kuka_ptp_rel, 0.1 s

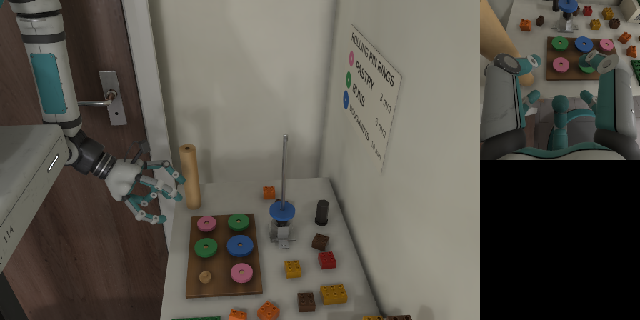R joints -73 46 140 -107 53 -34, 335 251 829, 78 -6 -62, -51 -63 -58, 69, tips 0 -60 147, 57 -19 147, 28 38 147, 13 -17 93, -44 -15 147. Torso joints 708. Base. Camera 506 -480 1444, 1 82 -57, 100 -3 -3

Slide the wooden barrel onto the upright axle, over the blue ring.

PTP_REL {A1 -2.13, A2 -0.52, A3 0.13, A4 -1.37, A5 0.97, A6 0.87}
GRIP(69.6)
